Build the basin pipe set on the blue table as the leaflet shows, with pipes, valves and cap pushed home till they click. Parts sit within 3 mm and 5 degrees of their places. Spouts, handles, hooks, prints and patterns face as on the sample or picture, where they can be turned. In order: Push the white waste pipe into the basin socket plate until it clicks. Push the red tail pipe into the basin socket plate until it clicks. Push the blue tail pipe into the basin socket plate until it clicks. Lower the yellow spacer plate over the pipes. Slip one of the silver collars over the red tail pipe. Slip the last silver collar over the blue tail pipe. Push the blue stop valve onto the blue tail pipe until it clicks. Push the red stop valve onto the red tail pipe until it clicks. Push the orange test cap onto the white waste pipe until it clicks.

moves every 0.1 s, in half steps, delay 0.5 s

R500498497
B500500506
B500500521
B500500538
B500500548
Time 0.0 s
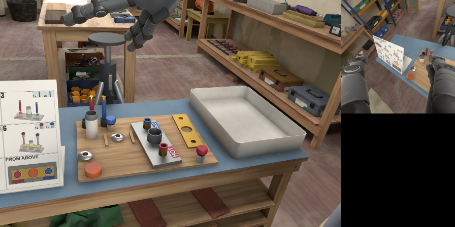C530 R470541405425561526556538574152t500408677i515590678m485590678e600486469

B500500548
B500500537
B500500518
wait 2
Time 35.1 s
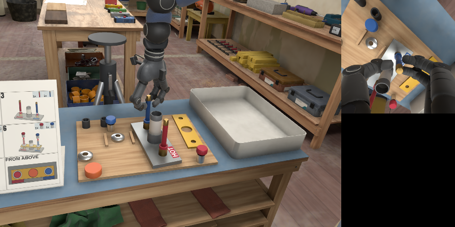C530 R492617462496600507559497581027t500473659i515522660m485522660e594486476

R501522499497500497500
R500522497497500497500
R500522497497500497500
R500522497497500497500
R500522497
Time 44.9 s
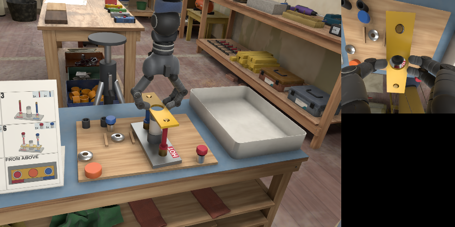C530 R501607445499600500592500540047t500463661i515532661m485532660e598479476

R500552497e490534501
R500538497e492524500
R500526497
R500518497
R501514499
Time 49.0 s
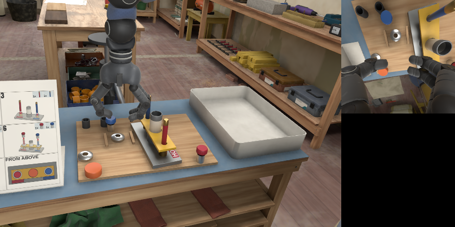C530 R470614429501600500600499502047t500465659i515534660m485534660e565492460

R486514491503502503500
hold
hold
hold
R500498497
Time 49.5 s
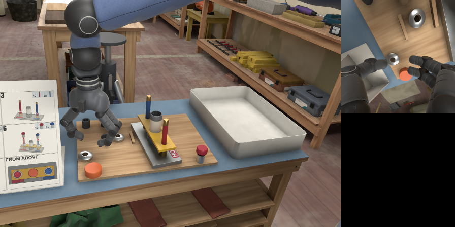C530 R453629420502600500599498484047t500464659i515534660m485534660e549504448

hold
hold
hold
R493514496
R489530491
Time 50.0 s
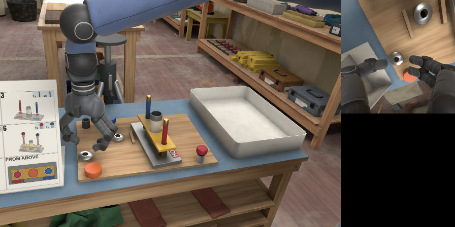C530 R451630420501600501599499483047t500464659i515534660m485534660e549504448

R490538490
R494536494500500500500
R499528496
R500520497t500503500i500496500m500496500
R500508500t500504500i500495500m500495500
R501504499i500495500m500495500
Rt500506500i500495500m500495500
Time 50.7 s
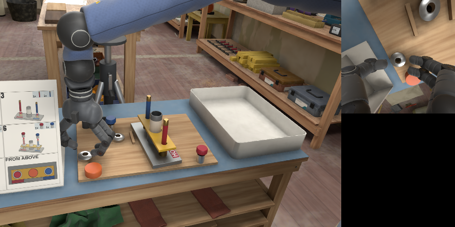C530 R450636419501600501599499483047t500464659i515534660m485534660e547509445

Ri500495500m500495500
Rt500504500i500495500m500495500
Rt500500499i500499500m500499500
Rt500502498i500498499m500498499
Rt500505497i500496498m500496498
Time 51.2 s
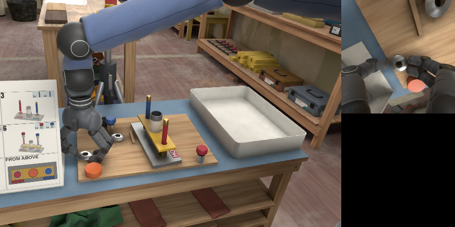C530 R450641419501600501599499483039t500468659i515530660m485530660e546511445

Rt500506497
Rt500507498i500495498m500494498
R500496497
R501480499
R508462500500498500500i500494498
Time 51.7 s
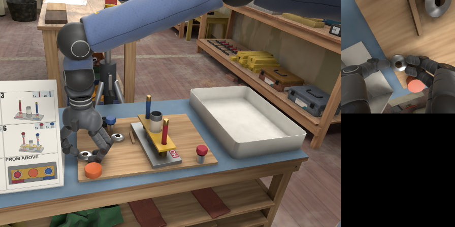C530 R450641419501600501599499483035t500470658i515527660m485527660e546511445

R530440502500494500500
R554428503500488500500
R572424507500480500500
R583426507499474499500
R589432507499472499500
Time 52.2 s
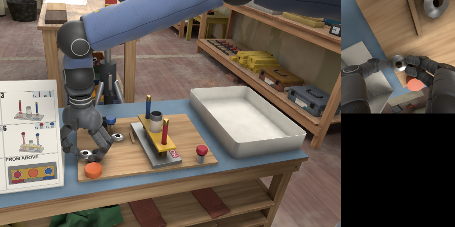C530 R450637419501600501599499484034t500471659i515527660m485527660e547509446

R590436509499472499500e570442546
R593438509500472497500
R595442508499470496500
R598446508499470496500
R596450509497472497500
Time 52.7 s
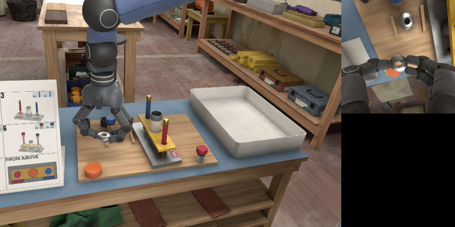C530 R469619421500600501600500502034t500471659i515527660m485527660e563494459

R593454509499476499500
R588466506500482497500
R565484503500490497500
R541498502e528498511
R518502502e516498507
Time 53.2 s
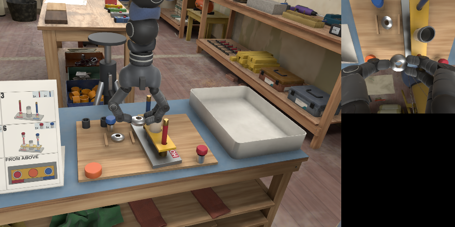C530 R493605424500600501596499527034t500471659i515527660m485527660e584480470

R504500499
hold
hold
hold
R499508499
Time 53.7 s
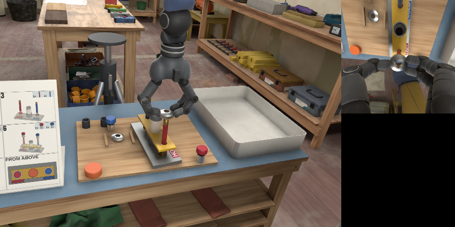C530 R508601426501600501593499536034t500471659i515527660m485527660e596476475

R499518501
R499520501
R499516499
R500514497
R500514497
hold
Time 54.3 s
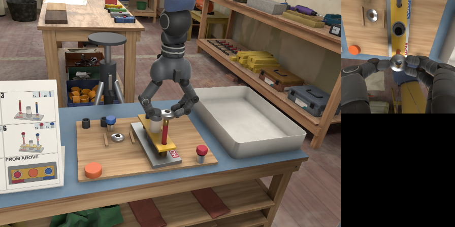C530 R508603426501600501593499536034t500471659i515527660m485527660e596477475

hold
hold
hold
R500516497
R500534497
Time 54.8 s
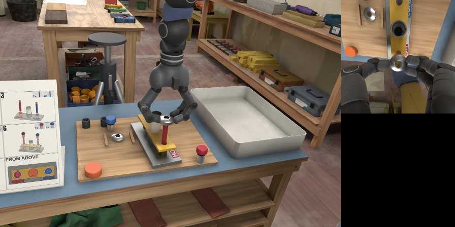C530 R508608426501600501593498536034t500471659i515527660m485527660e595480475

R500548497
R500550497
R501552499
R501546499e487532499
R501534499
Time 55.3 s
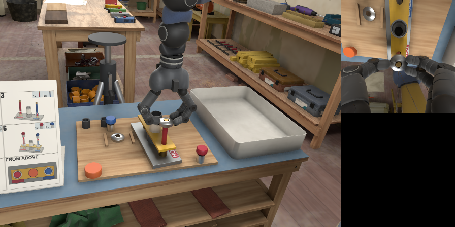C530 R508611426501600501593498536034t500471659i515527660m485527660e594483475

R500522497
R500518497
R500512497
R500506497
hold
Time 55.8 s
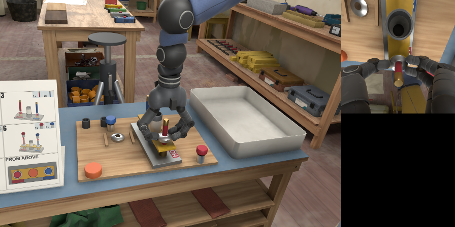C530 R508623427502600501593498536034t500471659i515527660m485527660e592490476

hold
R500500497501500499500t500503500i500497499m500497499
R500498497t500500501i500499500m500500501
Rt500498500i500502500m500502500
Rt500497500i500503500m500503500
Rt500496500i500504500m500504500
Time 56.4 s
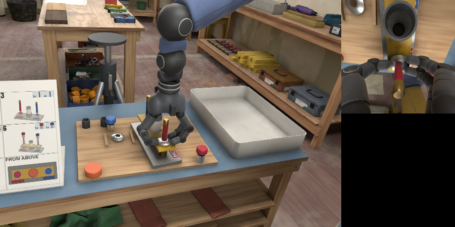C530 R508627426501600501593499536034t500471659i515527660m485527660e591493476

Rt500494501i500506500m500506500
Rt500496500
hold
R500494497t500500499
R500482497
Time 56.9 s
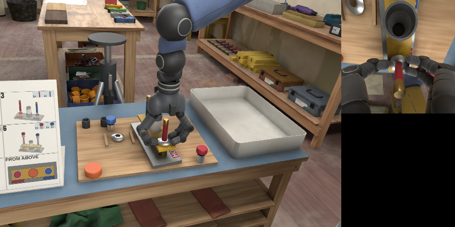C530 R508627426502600501593498536038t500468659i515529660m485529661e591493475

R499464499
R499436499
R499416499500496500500
R487406504500484500500e513436493
R473412510499474499500e501438487
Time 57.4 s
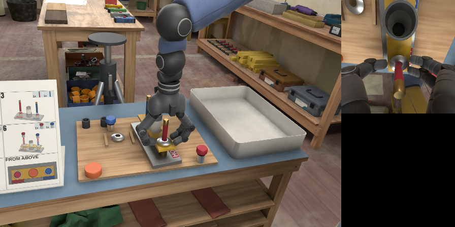C530 R508626426502600501593498536048t500464659i515534660m485534661e591492475

R456434518499466499500e486454483
R445460527500462500500
R439490529500462500500
R438508531500462500500
R442524529500462500500
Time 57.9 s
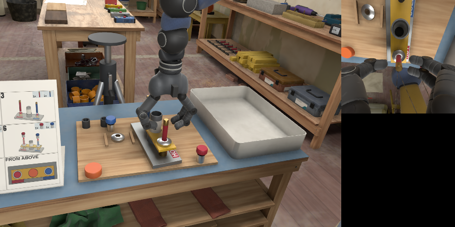C530 R506608427501600502591498542048t500464658i515535660m485534661e593478474

R442532529501462501500
R446538525500462503500
R450544524500462503500
R453548521501462501500
R455552522501464501500
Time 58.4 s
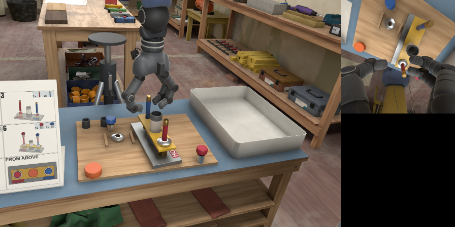C530 R492603435502600501571498570048t500464658i515535660m485534661e584475469

R457558520501466501500
R465566518501470501500
R476558510500480503500e468536484
R487544504e480530491
R497522500503498503500e493520499
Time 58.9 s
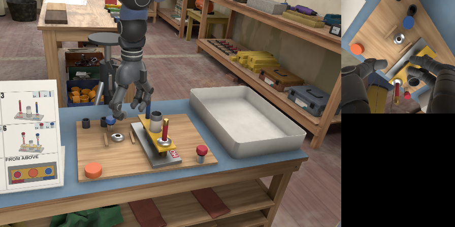C530 R478615442502600500542499591048t500464658i515535660m485534661e572481463

hold
hold
hold
hold
R494514500
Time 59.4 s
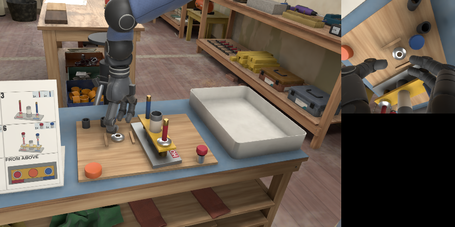C530 R471629445501600500525500597048t500464658i515535660m485534661e566489460

R490532501500502500500
R493542501
R496540499
R499530499
R500520497t500504500i500496499m500496499
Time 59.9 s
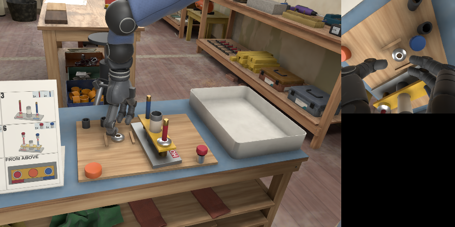C530 R471630445500600501525499597048t500464658i515535660m485534661e565489460

R501510499
R500504497t500504500i500495500m500495500
Rt500506500i500495500m500495500
R500498497i500495500m500495500
Rt500504500i500495500m500495500
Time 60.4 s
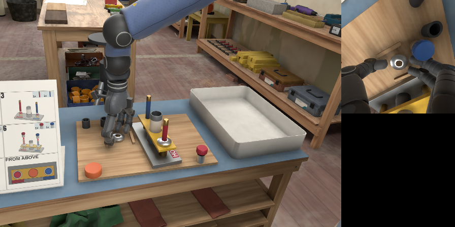C530 R469640446501600501526499597047t500465658i515534660m485534660e563496459

Rt500499500i500499500m500499500
Rt500501499i500498499m500498499
Rt500502498
Rt500504499i500497499m500497499
hold
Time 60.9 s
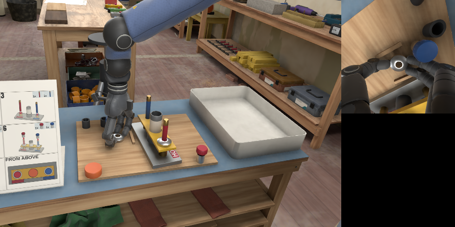C530 R469640446500600501526499597035t500470659i515528661m485528661e563497459

R500496497t500503499
R501484499
R501466499
R501438499
R501418499500502500500t500504498i500495498m500496498
R510402507500508500500
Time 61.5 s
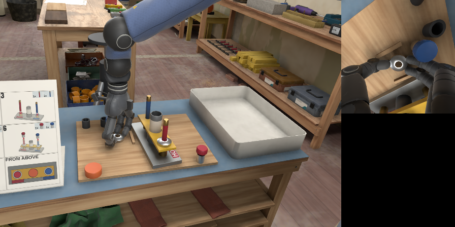C530 R469640446500600501526499597034t500471658i515528660m485527660e563497459

R523402511499514499500t500506498
R538408521500518497500
R547416527500518497500
R556424534499520499500
R562436540499520499500
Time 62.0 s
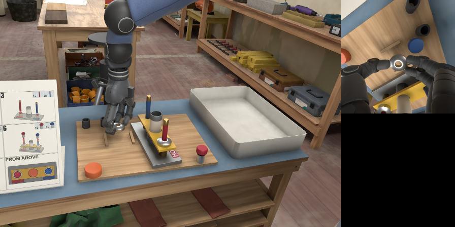C530 R470624447500600501528499596034t500470659i515527660m485527660e567486461

R565450540500516500500
R561468536501512499500
R544490524500508497500
R524508513
R510510504
